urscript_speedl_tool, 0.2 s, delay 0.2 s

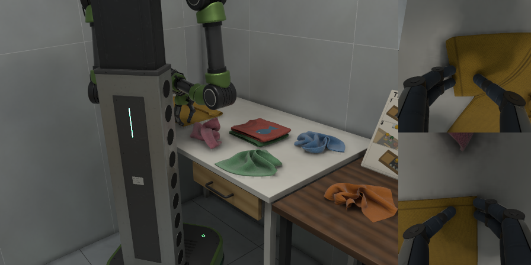R -103 680 1784, -1 100 -1, -80 -2 -60, 28, tips 0 -23 145, 12 22 147, -12 22 147. L -311 680 1969, -1 100 -2, 52 2 85, 28, tips 0 23 146, 12 -23 146, -12 -22 146. Base. Camera 1479, -2 38 92, 100 5 0

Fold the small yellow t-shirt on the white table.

speedl(in_tool([0.003, 0.004, 0.000, 0.00, 0.00, 0.00]), a=5) # right
rq_move(199) # right
set_thumb([0.000, 0.000, 0.000]) # right
set_index([0.000, 0.000, 0.000]) # right
set_middle([0.000, 0.000, 0.000]) # right
speedl(in_tool([-0.001, -0.002, -0.001, 0.00, 0.00, 0.00]), a=5) # left
rq_move(196) # left
set_thumb([0.000, 0.006, -0.002]) # left
set_index([0.000, 0.006, 0.004]) # left
set_middle([0.000, 0.000, 0.000]) # left
set_base([0.000, 0.000, 0.00])
